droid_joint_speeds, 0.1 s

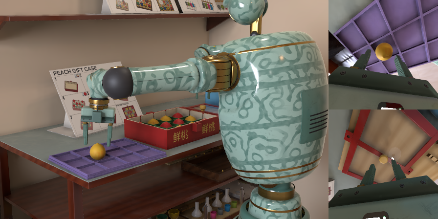R joints 111 41 -109 67 -108 96 -139, 626 -332 98, 0 0 -100, -71 -70 0, 46. L joints 103 79 -99 111 114 -101 20, 447 435 69, 1 8 -100, -70 -72 -6, 68. Torso joints 226. Base. Camera -762 1310 523, 69 -69 -22, -70 -71 0

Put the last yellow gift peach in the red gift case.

[0.00, 0.00, 0.00, 0.01, 0.00, 0.00, 0.01, 0.58, -0.13, -0.01, -0.04, -0.04, -0.17, 0.20, -0.10, 0.38, 0.000, 0.000, 0.000, 0.00]
